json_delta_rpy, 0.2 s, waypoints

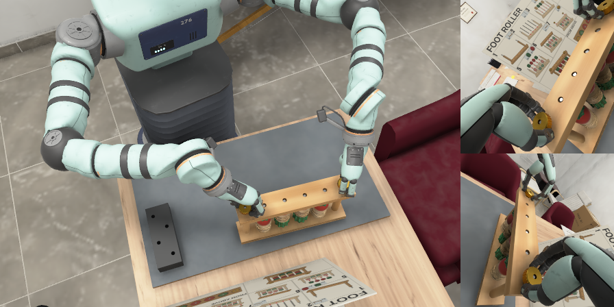R 628 -43 167, 0 -1 -100, 71 71 -1, 22, tips 12 22 104, 18 56 105, 3 57 105. L 676 183 166, -1 1 -100, -86 51 1, 22, tips 14 -23 104, 18 -58 106, 3 -57 105. Camera 990 -202 1077, -47 18 -86, 44 90 -5

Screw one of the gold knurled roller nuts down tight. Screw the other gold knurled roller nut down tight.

{"right": {"position": {"x": 0.3, "y": 0.4, "z": 0.5}, "rotation": {"roll": 0.0, "pitch": 0.0, "yaw": -24.5}, "grip": 0.10, "thumb": {"thumb_x": 3.1, "thumb_y": 12.9, "thumb_z": -3.0}, "index": {"index_x": -0.6, "index_y": -7.7, "index_z": -2.0}, "middle": {"middle_x": 0.1, "middle_y": -2.7, "middle_z": -0.8}}, "left": {"position": {"x": 0.8, "y": 0.4, "z": 0.9}, "rotation": {"roll": -0.6, "pitch": -0.1, "yaw": -21.6}, "grip": 0.09, "thumb": {"thumb_x": 0.2, "thumb_y": -11.1, "thumb_z": -3.4}, "index": {"index_x": -1.2, "index_y": 10.4, "index_z": -2.7}, "middle": {"middle_x": 0.2, "middle_y": 3.8, "middle_z": -1.1}}}
